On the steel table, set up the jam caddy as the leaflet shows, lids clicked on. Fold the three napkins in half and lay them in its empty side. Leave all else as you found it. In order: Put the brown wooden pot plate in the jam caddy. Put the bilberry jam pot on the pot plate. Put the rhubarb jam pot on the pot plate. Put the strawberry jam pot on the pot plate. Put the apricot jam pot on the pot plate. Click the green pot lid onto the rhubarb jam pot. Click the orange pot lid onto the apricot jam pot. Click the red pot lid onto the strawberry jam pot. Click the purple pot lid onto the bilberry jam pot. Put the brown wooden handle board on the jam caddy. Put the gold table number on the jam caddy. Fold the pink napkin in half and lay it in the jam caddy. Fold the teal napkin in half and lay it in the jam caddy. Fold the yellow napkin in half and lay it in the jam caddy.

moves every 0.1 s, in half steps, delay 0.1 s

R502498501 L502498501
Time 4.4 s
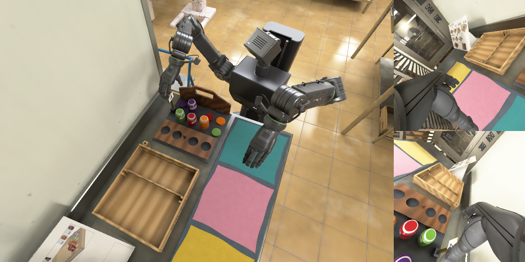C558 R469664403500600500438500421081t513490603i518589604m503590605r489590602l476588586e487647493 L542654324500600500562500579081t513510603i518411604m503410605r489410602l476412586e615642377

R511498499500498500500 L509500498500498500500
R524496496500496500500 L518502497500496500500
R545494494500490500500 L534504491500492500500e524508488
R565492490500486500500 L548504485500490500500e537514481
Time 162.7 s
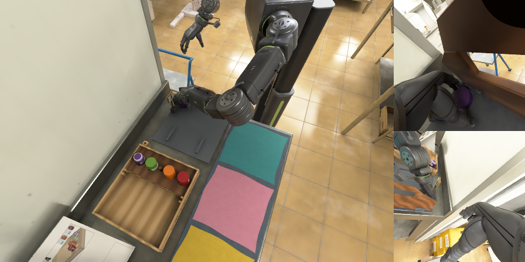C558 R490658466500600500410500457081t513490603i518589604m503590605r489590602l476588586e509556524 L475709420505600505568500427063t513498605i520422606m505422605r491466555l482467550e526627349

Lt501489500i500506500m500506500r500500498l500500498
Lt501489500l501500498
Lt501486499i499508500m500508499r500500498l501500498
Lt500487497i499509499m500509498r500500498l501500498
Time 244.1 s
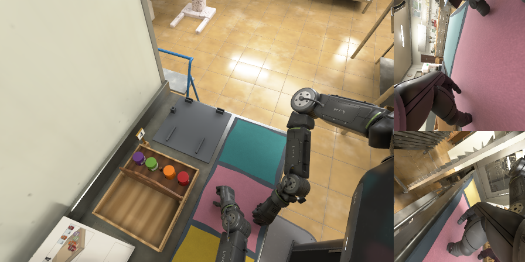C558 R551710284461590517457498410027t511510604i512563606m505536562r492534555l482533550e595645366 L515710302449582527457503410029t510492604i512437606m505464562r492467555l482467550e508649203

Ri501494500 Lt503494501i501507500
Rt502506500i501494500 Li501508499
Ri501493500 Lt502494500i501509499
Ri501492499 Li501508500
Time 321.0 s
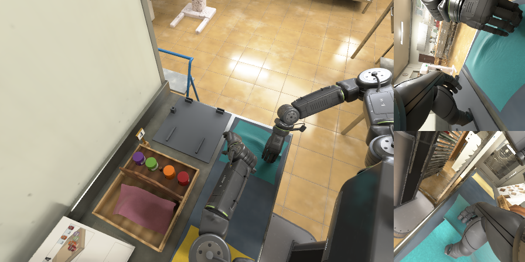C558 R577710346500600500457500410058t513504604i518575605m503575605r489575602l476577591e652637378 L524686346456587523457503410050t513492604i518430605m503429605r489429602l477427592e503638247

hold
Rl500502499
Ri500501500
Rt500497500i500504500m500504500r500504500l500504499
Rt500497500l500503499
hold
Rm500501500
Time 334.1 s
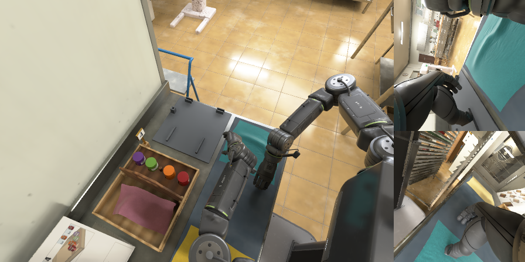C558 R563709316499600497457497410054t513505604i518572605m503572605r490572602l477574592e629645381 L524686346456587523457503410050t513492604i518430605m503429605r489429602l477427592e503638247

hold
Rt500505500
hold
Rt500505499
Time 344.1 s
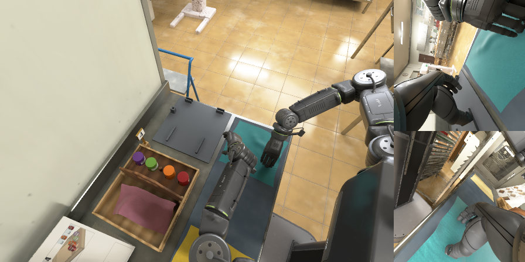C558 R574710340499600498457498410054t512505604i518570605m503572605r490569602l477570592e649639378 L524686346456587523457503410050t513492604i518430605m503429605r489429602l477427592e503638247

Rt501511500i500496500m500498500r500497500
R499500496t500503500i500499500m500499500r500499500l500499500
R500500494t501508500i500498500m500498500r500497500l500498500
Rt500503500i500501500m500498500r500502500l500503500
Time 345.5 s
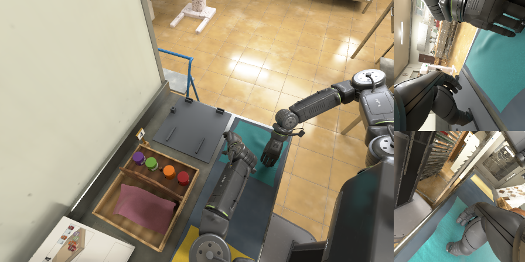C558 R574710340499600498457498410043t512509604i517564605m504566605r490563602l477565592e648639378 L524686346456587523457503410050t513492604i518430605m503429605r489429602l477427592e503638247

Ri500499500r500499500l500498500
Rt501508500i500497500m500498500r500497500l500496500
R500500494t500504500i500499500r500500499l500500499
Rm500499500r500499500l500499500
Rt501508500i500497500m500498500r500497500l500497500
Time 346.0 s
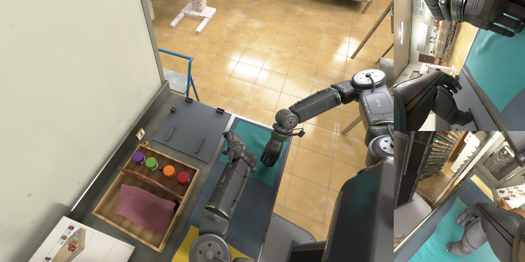C558 R574710340499600498457498410041t512509604i517563605m504564605r490562602l477564591e648639379 L524686346456587523457503410050t513492604i518430605m503429605r489429602l477427592e503638247

Rt500506500i500501500m500499500r500502500l500502500
Ri500498500m500499500r500497500l500497500
Rt500503500r500502500l500502500
Rt501508499i500496499m500498499r500495500l500495500
Rt501513498i500495499m500497499
Rt500506500i500503500m500501500r500503500l500504500
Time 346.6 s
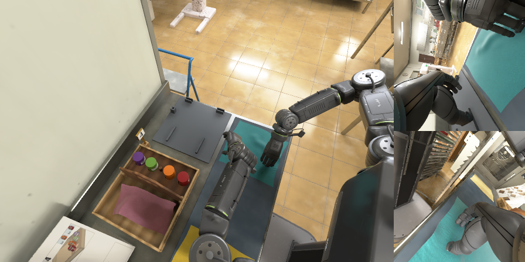C558 R574710339499600498457498410038t512510605i517560605m504563605r490561602l477562592e648639379 L524686346456587523457503410050t513492604i518430605m503429605r489429602l477427592e503638247

hold
hold
hold
Rt500503500i500499500m500499500r500496500l500495500
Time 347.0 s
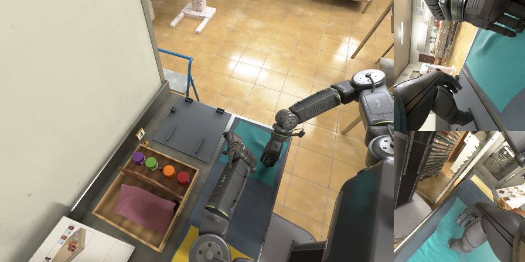C558 R574710339499600498457498410034t512516605i517563605m504563605r490563602l476565592e648639379 L524686346456587523457503410050t513492604i518430605m503429605r489429602l477427592e503638247

Rt501508499i500496500m500498500r500494500l500494500
Rt500502500i501500500m499500500r500497500l500497500
Rt500501500i500500501m500499500r500502500l501502500
Rt500502500i500500501r500499500l501499500
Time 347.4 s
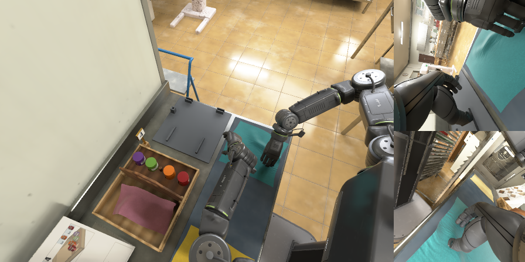C558 R574710339499600498457498410032t513517605i518560605m503562605r490559602l476561592e648639379 L524686346456587523457503410050t513492604i518430605m503429605r489429602l477427592e503638247

R499500496t500507499i500496500m500498500r500497500l500496500
R499502496t500502499i500498499m500500501r500498500l500498500
Rt500502500m500498500r500502500l500502500
Rt500502500i500501500m500499500
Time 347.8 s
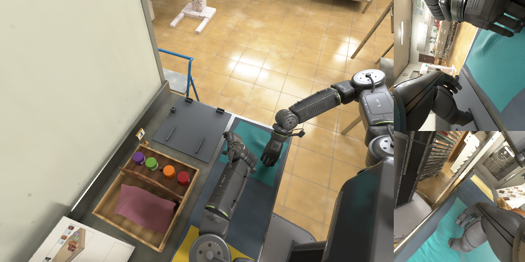C558 R574710339499600498457498410031t513517604i518559605m503561606r490558602l477559592e648639379 L524686346456587523457503410050t513492604i518430605m503429605r489429602l477427592e503638247

R499500496t500503500
Ri500499500m500498500r500499500l500499500
Rt500505500m500499500r500494500l500494500
R499502496t500509498i500496499m500498499
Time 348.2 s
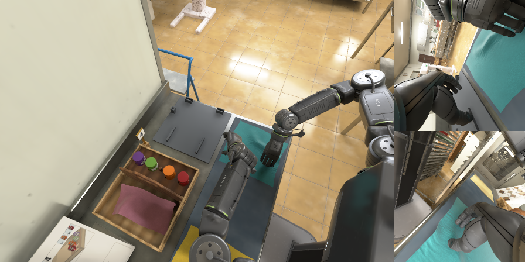C558 R574710339499600498457498410030t513516605i518559605m503559605r490560602l477561592e648639379 L524686346456587523457503410050t513492604i518430605m503429605r489429602l477427592e503638247

Rt500502500i500501500m500499500r500499500l500499500
Rt500507499i500498500m500499500r500498500l500498500
Rt500510499i500497500m500498500
Rt500502500i500499500m500498500r500501500l500501500
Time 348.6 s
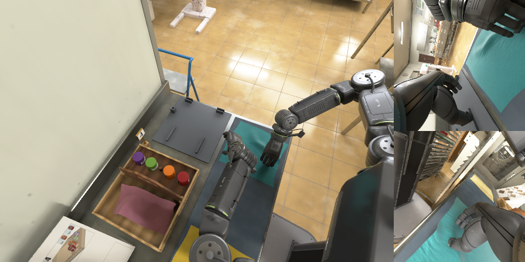C558 R574710339499600498457498410027t513518605i518557605m503558605r489555602l477556592e648639379 L524686346456587523457503410050t513492604i518430605m503429605r489429602l477427592e503638247

R500500494t500504499m500499500r500498500l500498500
Rt500509499i500498500m500498500r500497500l500497500
Rt500503500i500501500m500501500r500499500l501500500
Rt500507499i500498500m500499500r500498500l500499500
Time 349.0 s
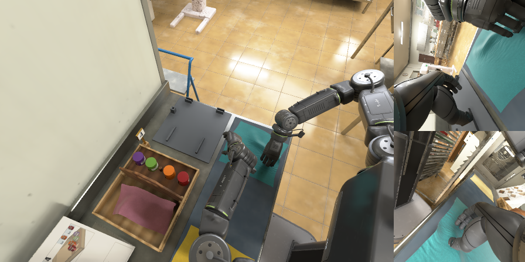C558 R574710339499600498457498410022t513521604i518555605m503556605r489553602l477554592e648639379 L524686346456587523457503410050t513492604i518430605m503429605r489429602l477427592e503638247

Rt500502500i500501500m500501500r500504500l500504500
hold
hold
Rt500502500
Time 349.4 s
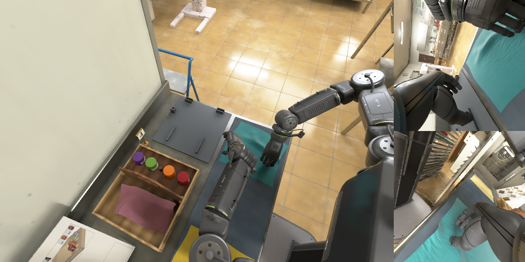C558 R574709339499600498457498410023t512521605i518556605m503557605r489557602l477558592e648639379 L524686346456587523457503410050t513492604i518430605m503429605r489429602l477427592e503638247

hold
Rt500503500
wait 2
Rt500504499r500496500l500497500
Rt501508498i500498500m500499500r500495500l500495500
R499500496t500503499i500501500m500501500r500498500l500498500
Rt501506499i500499500m500499500r500498500l500498500
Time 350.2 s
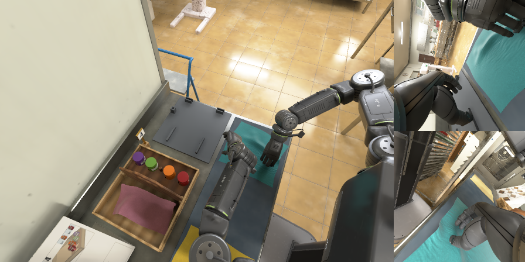C558 R574710339499600498457498410019t513525604i518556605m503557605r489553603l477555592e648639379 L524686346456587523457503410050t513492604i518430605m503429605r489429602l477427592e503638247

Rt500500501m500498500r500501500l500501500
Rt500501500m500499500r500499500l500499500
Rt500506499i500497500m500498500r500498500l500498500
Rt501511497i500494499m500497499r500497500l500497500
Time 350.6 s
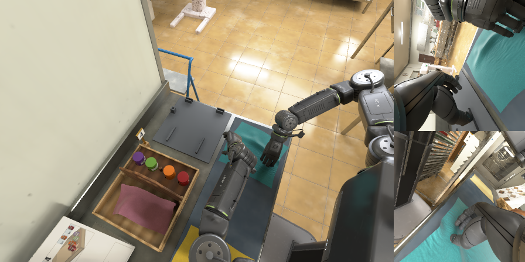C558 R573710338499600498457497410017t513526604i518555605m503555605r489552603l477554592e648639379 L524686346456587523457503410050t513492604i518430605m503429605r489429602l477427592e503638247

hold
Rt501508498r500498500l500498500
Ri500497499m500498500r500498500l500498500
hold
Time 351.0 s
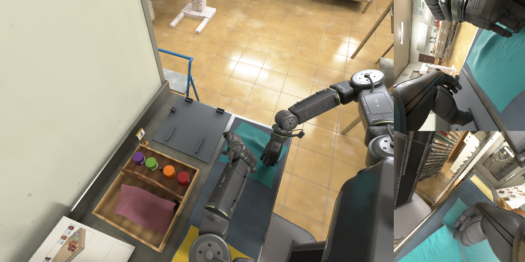C558 R573710338499600497457497410002t514536602i518550604m503552604r489549603l476551592e648639379 L524686346456587523457503410050t513492604i518430605m503429605r489429602l477427592e503638247

Rt500502499m500498500r500498500l500498500
Ri500498500
R501498496t499500500i500499500
Rt499497501i500500501
Rt499489503i500504501m500502501r500505500l501505500
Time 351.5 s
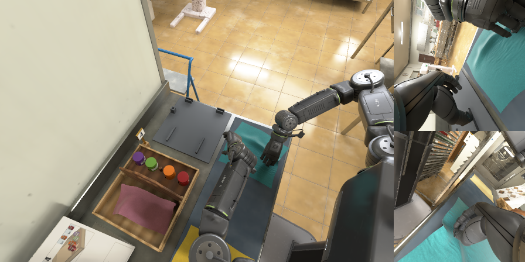C558 R573710338499600497457497410000t513536602i518548604m503550604r489548603l476549592e648639379 L524686346456587523457503410050t513492604i518430605m503429605r489429602l477427592e503638247

Rt499490503i500504501
Ri500503501
hold
hold
R499492498
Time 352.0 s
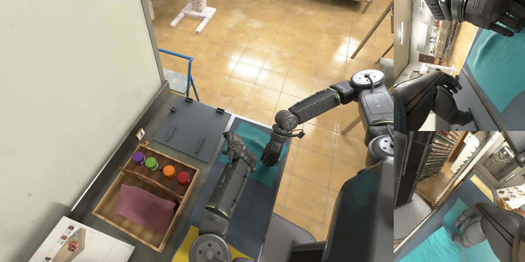C558 R573709338499600497457497410013t512527604i518552605m503552605r489553603l477554592e648639379 L524686346456587523457503410050t513492604i518430605m503429605r489429602l477427592e503638247

R501486498
R501474498
R502468499
R507468506
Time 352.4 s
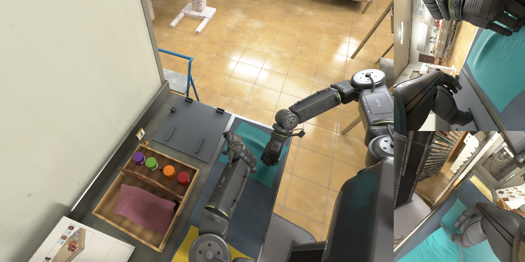C558 R573707338499600498457497410013t512527605i518552605m503552605r489553603l477554592e649638378 L524686346456587523457503410050t513492604i518430605m503429605r489429602l477427592e503638247

R510472515
R518482526
R520490533502500499500
R523496536
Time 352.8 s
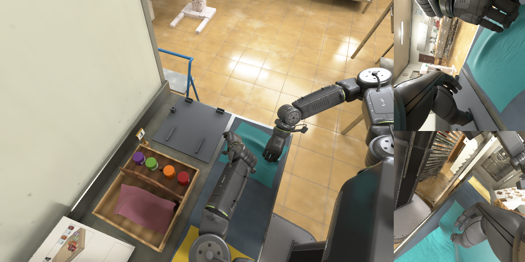C558 R575703342499600498457497410013t512527605i518552605m503552605r489553603l477554592e653636377 L524686346456587523457503410050t513492604i518430605m503429605r489429602l477427592e503638247

R522498538
R522500538
R522500538502500499500
R522500538
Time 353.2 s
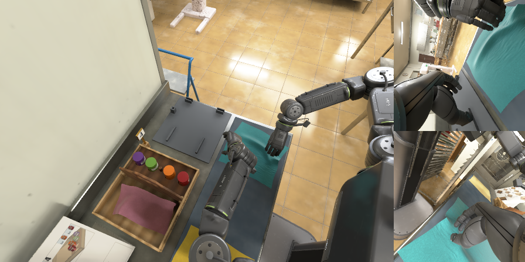C558 R579703348500600498457498410013t512527605i518552605m503552605r489553603l477554592e656634376 L524686346456587523457503410050t513492604i518430605m503429605r489429602l477427592e503638247

R523502536
R519512528
R513524520
R507530510
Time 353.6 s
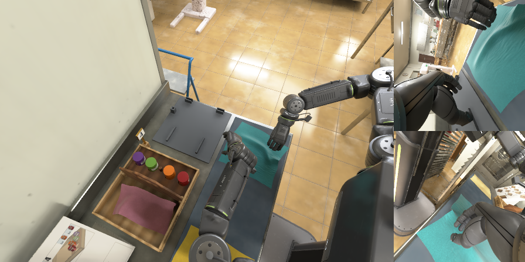C558 R582704355500600499457499410013t512527605i518552605m503552605r489553603l477554592e658633375 L524686346456587523457503410050t513492604i518430605m503429605r489429602l477427592e503638247

R503530503
R501524498
R501518498502500501500
hold
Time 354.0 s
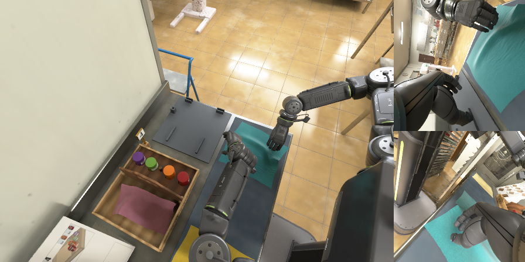C558 R583708356500600499457499410013t512527605i518552605m503552605r489553603l477554592e657634375 L524686346456587523457503410050t513492604i518430605m503429605r489429602l477427592e503638247

hold
hold
R502500501
R501500502
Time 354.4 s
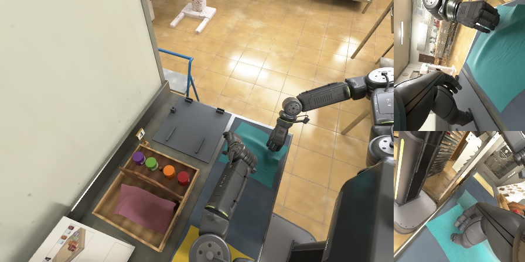C558 R583710356500600500457500410013t512527604i518552605m503552605r489553603l477554592e657635376 L524686346456587523457503410050t513492604i518430605m503429605r489429602l477427592e503638247

R503500505
R502500507
R504502509
R504502509i500497499
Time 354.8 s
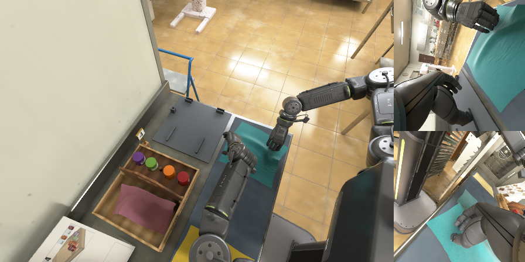C558 R583709357500600499457499410014t512527604i518555606m503552605r489553603l477554592e657634376 L524686346456587523457503410050t513492604i518430605m503429605r489429602l477427592e503638247

R504502509i499496499
R504502509i499494498
R504502509i499494498
R504502509i500494498
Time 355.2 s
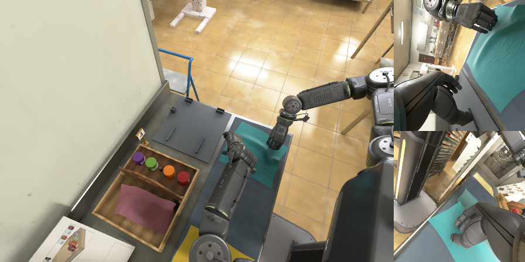C558 R584710358500600499457499410013t513528604i517553605m503552605r489553603l477554592e658634375 L524686346456587523457503410050t513492604i518430605m503429605r489429602l477427592e503638247

R504500509i500498500
R504500509t499496501i500501501
R502500509i500502501
R502500509t500496501m500498500
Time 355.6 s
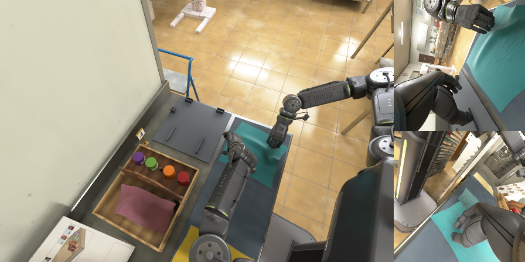C558 R584710360500600499457499410011t513529604i517551605m503554605r489553603l477554592e658634375 L524686346456587523457503410050t513492604i518430605m503429605r489429602l477427592e503638247

R502500509
R504500507t499496501i500501500m500497500
hold
Rt499496500m500496499
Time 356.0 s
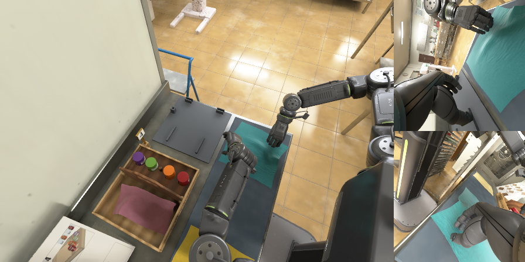C558 R584710361500600500457499410014t513527605i517552605m503554606r489553603l477554592e658634375 L524686346456587523457503410050t513492604i518430605m503429605r489429602l477427592e503638247

R501502502
hold
Rm500497499
Rt500498501
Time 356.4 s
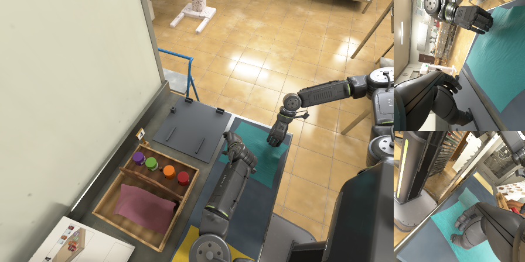C558 R584710362500600500457500410014t512525604i517552605m503552605r489553603l477554592e658634375 L524686346456587523457503410050t513492604i518430605m503429605r489429602l477427592e503638247

hold
R502502501m500501500
R501504502t500498501
R503504505m500502501
R503504505
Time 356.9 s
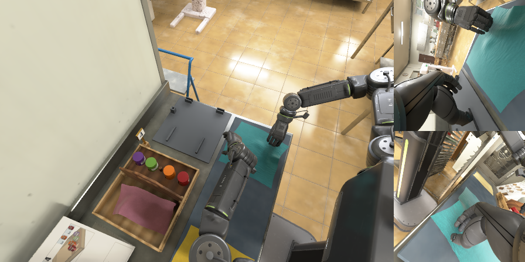C558 R585710362500600500457500410012t513527604i517553605m503551605r489553603l477554592e658634375 L524686346456587523457503410050t513492604i518430605m503429605r489429602l477427592e503638247

R502504507t500496501
R504504509i500497500
R503504511
R503504511t499495501
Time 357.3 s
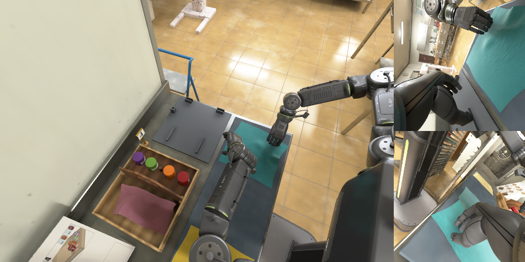C558 R585709363500600499457499410015t513527605i518556606m503552606r489553603l477554592e658634375 L524686346456587523457503410050t513492604i518430605m503429605r489429602l477427592e503638247

R503506511i500493499
R503506511502500499500t500498500i500491498
R503506511t500499500i499489498
Rt500502500i499487497
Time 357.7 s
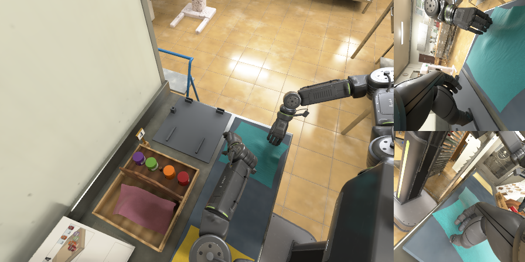C558 R585709364500600499457499410020t512523605i519559607m503552606r489553603l477554592e658634375 L524686346456587523457503410050t513492604i518430605m503429605r489429602l477427592e503638247

Rt500503499i499485496
Ri499484495
Ri499485495
Rt500501500i499491497
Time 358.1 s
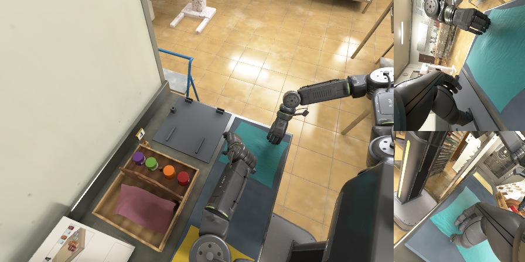C558 R585710365500600499457499410011t513526604i518547604m503553605r489553603l477554592e658634375 L524686346456587523457503410050t513492604i518430605m503429605r489429602l477427592e503638247

Ri500504502m500499500
R501498498500500500500i500508503
Ri500508502m500498500
hold
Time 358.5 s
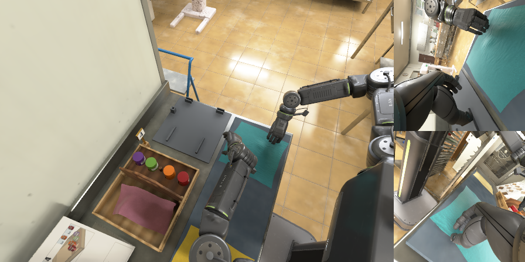C558 R585710365500600499457499409012t513527605i518549605m503553605r489553603l477554592e658634375 L524686346456587523457503410050t513492604i518430605m503429605r489429602l477427592e503638247

hold
hold
R501496496t500498500i500502501m500500499r500501500l500501500
R500490494t500497500i500503501m500502500r500503500l500503500
R500484494t500496500i500503500m500504500r500503500l500504500
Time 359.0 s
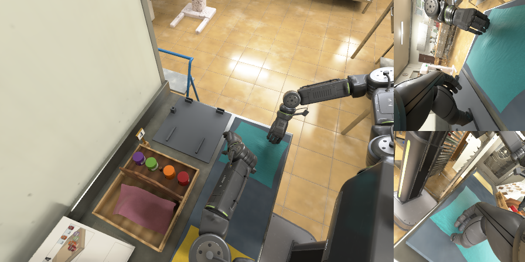C558 R585709365500600499457499410014t513526605i518553605m503552605r489553603l477555592e658634375 L524686346456587523457503410050t513492604i518430605m503429605r489429602l477427592e503638247

R498480491502500501500t500498500l500502500
R499478489t500496500i500504500m500505500r500504500l500504500
R498480487t500498500i500502500m500502500r500502500l500502500
R494484484t500494500i500506500m500506500r500506500l500506500
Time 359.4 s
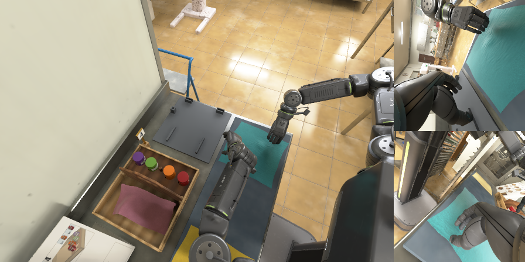C558 R585706364500600500457500409022t512522605i518557605m503557605r489557603l477559592e659633375 L524686346456587523457503410050t513492604i518430605m503429605r489429602l477427592e503638247

R493488481500502500500t500498500i500502500m500502500r500502500l500502500
R492492477500504500500t500493500i500507500m500506500r500506499l500506500
R491494474t500498500i500501500m500501500r500501499l500501500
R491496474500504500500t500493500i500506500m500506500r500506500l500506500
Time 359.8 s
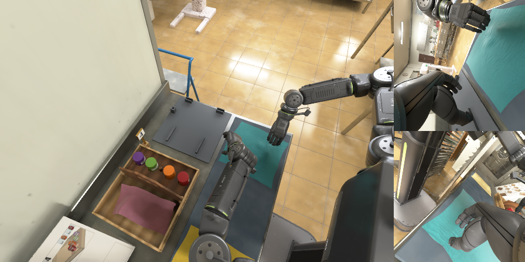C558 R584704361500600500456500410032t512517605i518562605m503562605r489562602l477564592e659633375 L524686346456587523457503410050t513492604i518430605m503429605r489429602l477427592e503638247

R491498474t500498500i500501500m500502500r500502500l500501500
R491498474t500493500i500507500m500507500r500507500l500506500
R491498473500502500500t500499500i500502500m500501500r500502500l500501500
R491498473500504500500t500494500i500507500m500506500r500506500l500507500
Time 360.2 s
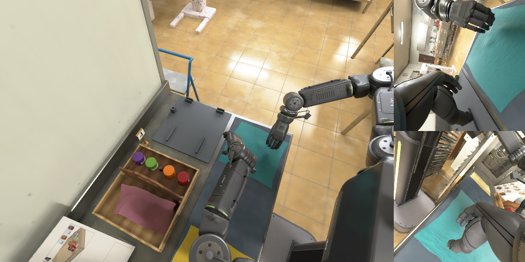C558 R582704357500600500455500411042t512512605i518566605m503567605r489567602l477568592e658633375 L524686346456587523457503410050t513492604i518430605m503429605r489429602l477427592e503638247

R491498474t500498500i500501500m500501500r500501500l500502500
R491496474499504502500t500493500i500506500m500507500r500507500l500504500
R491496474t500498500i500501500m500502500r500502500l500501499
R491498473500504500500t501493500i500507500m500507500r500507500l500505499
